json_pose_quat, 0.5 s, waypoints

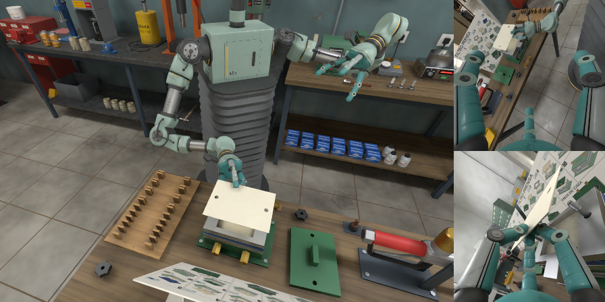R 586 -200 170, 98 -14 13, 13 -2 -99, 0, tips 0 -10 147, 6 4 146, -6 4 145. L 434 220 403, 14 -78 -61, -98 -18 0, 142, tips 0 82 147, 71 -41 147, -71 -41 147. Base. Camera 1038 -381 747, -72 24 -66, 32 95 0
{"right": {"position": [0.586, -0.200, 0.170], "rotation": [0.491, -0.433, 0.497, -0.570], "gripper": 0.000, "thumb": [0.000, -0.010, 0.147], "index": [0.006, 0.004, 0.146], "middle": [-0.006, 0.004, 0.145]}, "left": {"position": [0.434, 0.220, 0.403], "rotation": [0.284, 0.689, -0.575, 0.339], "gripper": 0.142, "thumb": [0.000, 0.082, 0.147], "index": [0.071, -0.041, 0.147], "middle": [-0.071, -0.041, 0.147]}, "base": [0.000, 0.000, 0.000]}

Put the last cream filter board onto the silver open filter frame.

{"right": {"position": [0.583, -0.201, 0.134], "rotation": [0.492, -0.423, 0.511, -0.564], "thumb": [0.000, -0.001, 0.142], "index": [-0.002, -0.003, 0.141], "middle": [0.003, -0.004, 0.139]}}
